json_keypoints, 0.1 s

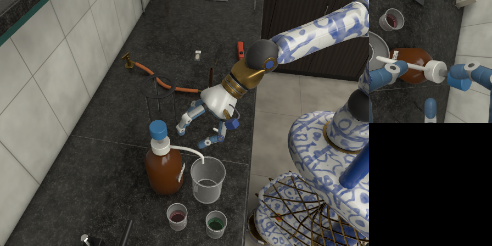R 216 577 268, 13 70 -71, 79 36 50, 62, tips 0 -43 145, 32 18 138, -32 19 139. Camera -149 806 828, 55 -33 -77, -54 -84 -3
{"arm": {"points": [200.8, 493.2, 353.2, 183.9, 562.0, 248.1, 248.1, 591.6, 288.8], "thumb": [0.0, -42.8, 145.0], "index": [31.6, 18.2, 138.4], "middle": [-32.1, 18.6, 139.2]}}

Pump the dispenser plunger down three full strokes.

{"arm": {"points": [209.6, 499.8, 356.5, 197.5, 578.3, 259.4, 257.9, 598.6, 296.1], "thumb": [0.0, -37.8, 139.0], "index": [27.6, 16.2, 132.4], "middle": [-28.1, 16.6, 133.2]}}
